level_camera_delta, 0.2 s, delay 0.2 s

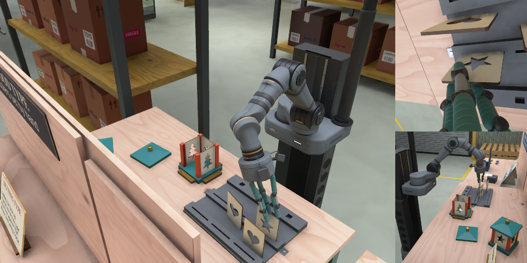R 210 798 747, 28 90 -32, -89 37 27, 26. Base. Camera 914, -1 54 84, 100 3 0

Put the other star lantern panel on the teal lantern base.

R500513501500500500500 B500500500
